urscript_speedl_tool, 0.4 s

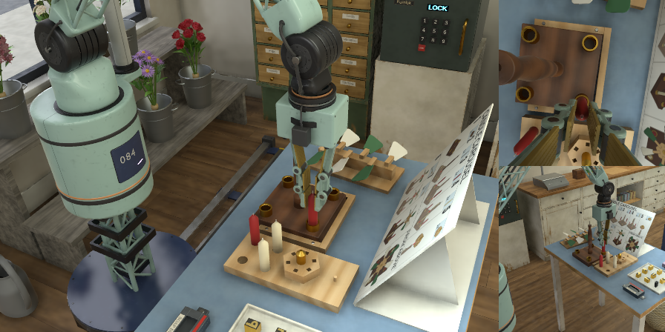R 85 708 864, 0 100 0, 87 0 -49, 19. Camera 1666, -4 58 81, 100 7 0

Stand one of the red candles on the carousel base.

speedl(in_tool([0.000, 0.000, 0.016, 0.00, 0.00, 0.00]), a=5)
rq_move(239)
